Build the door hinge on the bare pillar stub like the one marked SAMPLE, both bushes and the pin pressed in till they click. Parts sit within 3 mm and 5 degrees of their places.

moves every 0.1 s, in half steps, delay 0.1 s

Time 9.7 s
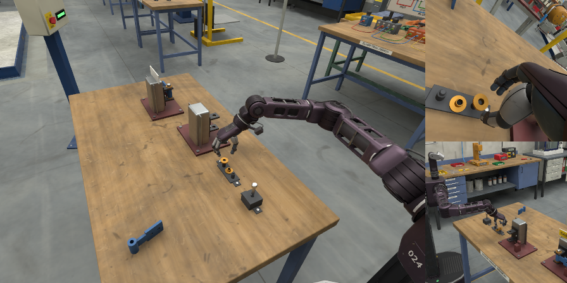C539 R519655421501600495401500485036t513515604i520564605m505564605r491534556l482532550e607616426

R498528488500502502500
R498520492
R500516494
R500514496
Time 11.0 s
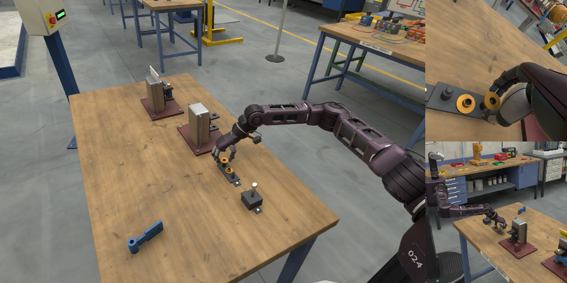C539 R518662419500600495401500486027t513519604i520559605m505559605r491534556l482532550e607616426

Rt500504499i500498499r500500497l500500498
R502490498t500503499i500499499
R504478500t500504499i500497499m500498499l500500498
R512468510498510500500r500501498
R527466529496524500500i500496500m500498500l500501498
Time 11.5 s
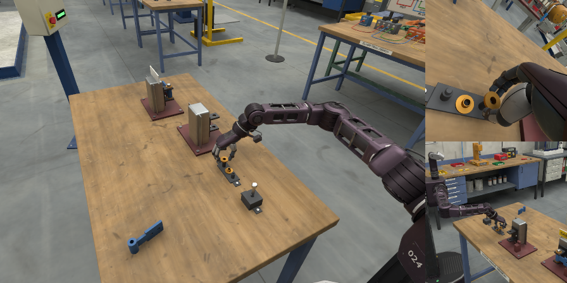C539 R518660419500600495401499486026t513521604i520559605m505559605r491534553l482533548e608617426

R540466555496544502500
R550466579494560504500r500500499
R535472599492570504500t501505499
R507484612490576504500m500498499r500500499l500500499
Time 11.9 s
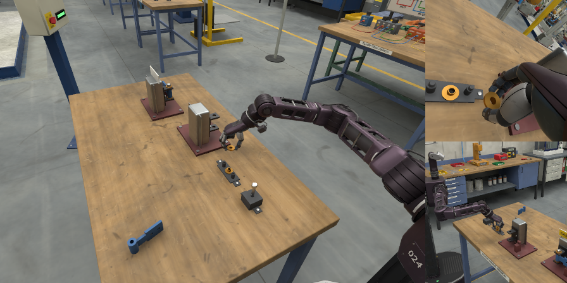C539 R526653430497600492401498515025t513521604i520558605m505558605r492535551l482533546e616621427

R479496619492576504500
R464502623492576502500i499496499r500500499
R461504609494568502500
R460502581496554504500
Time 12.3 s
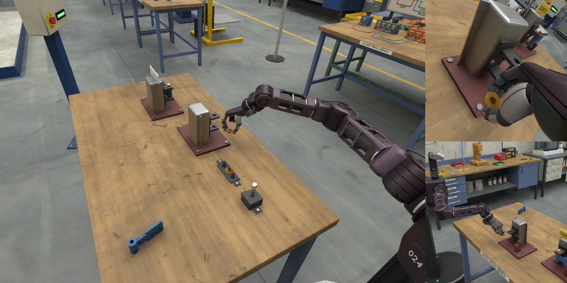C539 R524652454489599488423499564024t513521604i520558605m505558605r492535550l482533545e611617426

R457500545500536504500
R454498515502520502500
R454500495502510500500
R458500485e449478474
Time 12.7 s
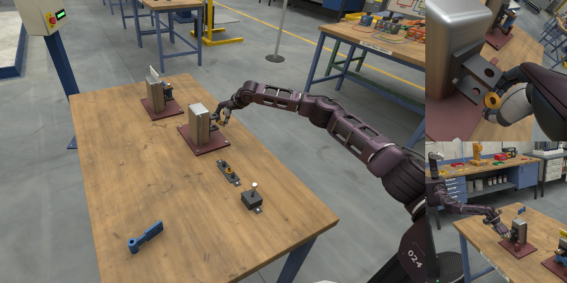C539 R515652466484598489444500583024t513521604i520558605m505558605r492535550l482533545e597610422

R470500485
R486496492
R498498496
hold
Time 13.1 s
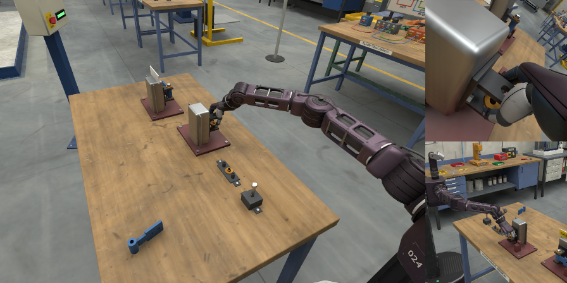C539 R508653464484598490445500584024t513521604i520558605m505558605r492535550l482533545e589607419

hold
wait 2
R504498498
hold
hold
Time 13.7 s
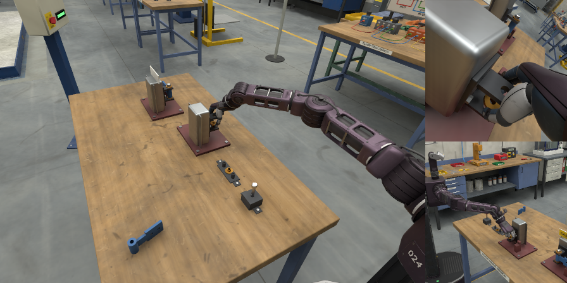C539 R508653464484598490445500584024t513521604i520558605m505558605r492535550l482533545e589607419

R502496496
hold
R502498496
R502504496
R500510494
